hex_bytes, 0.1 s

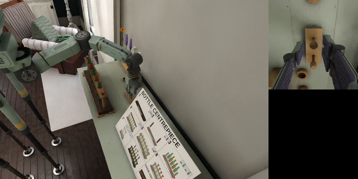R 30 702 683, 0 100 0, -91 0 -42, 36. Base. Camera 781, 4 70 71, 100 -6 0

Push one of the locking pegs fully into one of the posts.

7FE7FC818800800800EDB800800800
